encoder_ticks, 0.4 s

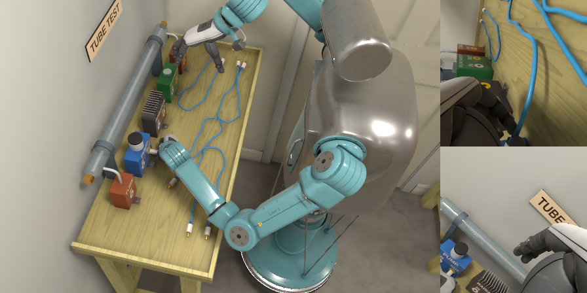R joints 132 8 -84 90 -91 96 -98, 443 32 417, 0 0 -100, 100 0 0, 96, tips 15 -12 123, 21 106 124, 4 106 125. L joints 40 20 -35 91 51 -61 -69, 569 81 32, 58 0 -82, 1 100 0, 0, tips 18 -35 107, 19 -55 108, 6 -43 74. Torso joints 328. Base. Camera 267 761 1108, 8 -57 -81, -98 -21 5
3554,2135,1095,3067,1013,3142,931,96,15,-12,123,21,106,124,4,106,125,2501,2279,1646,3086,2630,1359,1262,0,18,-35,107,19,-55,108,6,-43,74,328,0,0,2048

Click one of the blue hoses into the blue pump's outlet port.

3553,2135,1095,3066,1013,3141,930,96,15,-12,123,21,106,124,4,106,125,2522,2272,1647,3050,2644,1363,1242,0,19,-49,98,22,-41,99,6,-43,71,328,0,0,2048
